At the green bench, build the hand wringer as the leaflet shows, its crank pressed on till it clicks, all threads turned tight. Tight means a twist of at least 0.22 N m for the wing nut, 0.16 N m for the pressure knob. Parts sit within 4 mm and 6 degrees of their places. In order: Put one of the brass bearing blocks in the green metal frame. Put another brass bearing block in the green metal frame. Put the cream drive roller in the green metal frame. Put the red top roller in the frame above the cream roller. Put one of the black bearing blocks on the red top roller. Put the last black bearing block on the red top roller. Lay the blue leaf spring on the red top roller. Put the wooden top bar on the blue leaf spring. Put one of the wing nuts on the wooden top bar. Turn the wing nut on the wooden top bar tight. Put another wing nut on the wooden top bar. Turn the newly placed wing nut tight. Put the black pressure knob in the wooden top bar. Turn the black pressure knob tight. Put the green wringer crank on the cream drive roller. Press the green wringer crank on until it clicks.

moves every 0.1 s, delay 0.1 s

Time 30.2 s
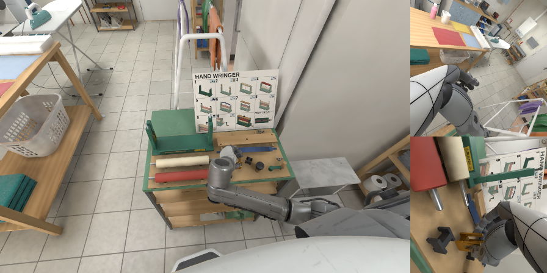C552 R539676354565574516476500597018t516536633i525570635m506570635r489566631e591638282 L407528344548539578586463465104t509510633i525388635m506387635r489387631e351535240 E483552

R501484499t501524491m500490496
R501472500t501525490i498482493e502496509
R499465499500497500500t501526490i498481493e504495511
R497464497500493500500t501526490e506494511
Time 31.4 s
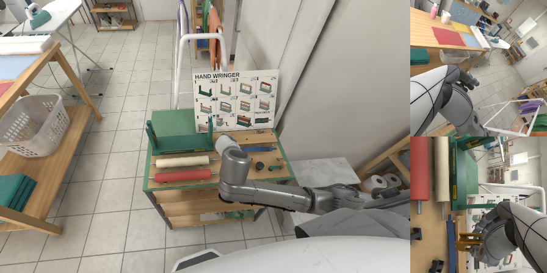C552 R530650353551574544434500575017t516536633i526569635m507570635r489566631e603629290 L407528344548539578586463465104t509510633i525388635m506387635r489387631e351535240 E483552

R488482514500480500500t500524491e519476523
R488482515500480501500t500524491
R488482515500480501500t500523491
R488481516500479501500t500523491
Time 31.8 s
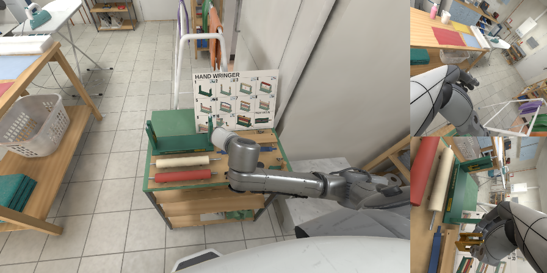C552 R523642360535574558414501551017t516536633i525569635m507570635r489566631e611618300 L407529344548539578586463465104t509510633i525388635m506387635r489387631e351535240 E483552

R488481519500479501500t500523492i498482494
R487481524500479501500t500522492i498483494
R487482530500480500500t500522492
R486482535500480500500t499522492
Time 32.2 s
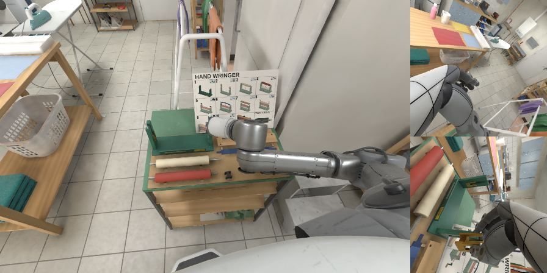C552 R517635370517574566403501524017t516536633i525569635m507570635r489566631e617605310 L407528344548539578586463465104t509510633i525388635m506387635r489387631e350535240 E483552

R486482536499480501500t499522492
R487483535499480501500t499521492
R490489530500484501500t499521492
R494498521500489501500t499521492
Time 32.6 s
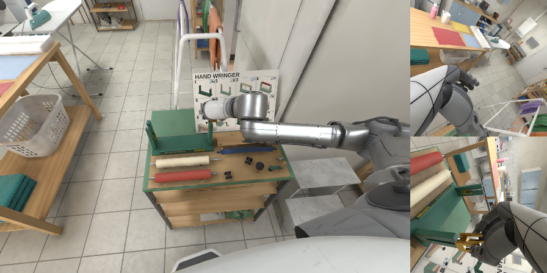C552 R511629384499574567400501498017t516536633i525569635m507570635r489566631e618589321 L407529344548539578586463466104t509510633i525388635m506387635r489387631e351535240 E483552

R497505512500493501500t499521492
R499507505t499521492
R500506501t499521492
Rt499521492
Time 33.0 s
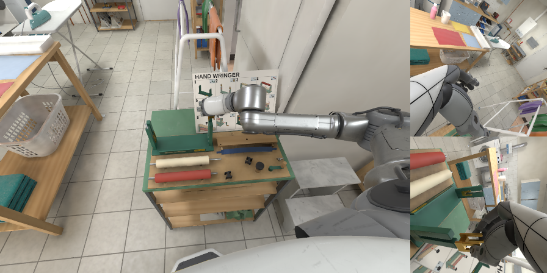C552 R509632387495574567400501491017t516536633i525569635m507570635r489566631e617587323 L407528343548539578586463465104t509510633i525388635m506387635r489387631e350535240 E483552

Rt499521492
Rt498521492
Rt498521493
Rt498521493
Rt498521493
Rt498521492
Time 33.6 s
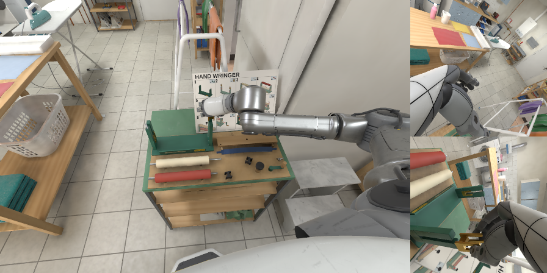C552 R509632387495574567400500492018t516536633i525569635m507570635r489566631e617588323 L407528344548539578586463465104t509510633i525388635m506387635r489387631e350535240 E483552

R500498498t498521492i498484494
Rt498521492
Rt498522492i498483494m499490496
Rt498523491
Rt498524491i498482493m500489495
R501500499499499501500t498524491
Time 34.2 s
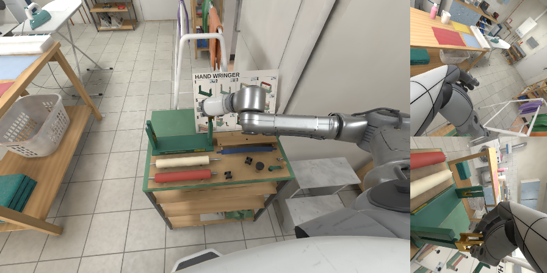C552 R509632387495574567400500492017t516536633i525569635m506570635r489566631e617588323 L407528344548539578586463465104t509510633i525388635m506387635r489387631e350535240 E483552

R501501499499498502500t498523491
R502503499499497503500t498523491
R502504499498497504500t498523492i498483494m499490496
R503506499498497504500t498523491
